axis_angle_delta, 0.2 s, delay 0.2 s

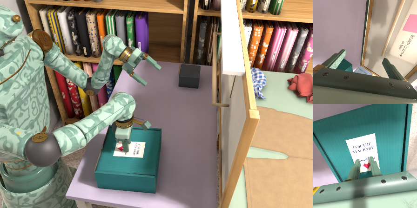R 552 -62 122, 1 -1 -100, 7 -100 1, 28. L 590 243 238, 81 -17 -55, 54 -11 83, 110. Base. Camera 776 -724 944, -12 74 -66, 99 17 0

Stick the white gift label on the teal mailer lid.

right position: -1.3 -0.1 -0.4; rotation: -0.08 1.00 -0.01 0.1
left position: 0.0 0.0 0.0
base: 0.0 0.0 0.0
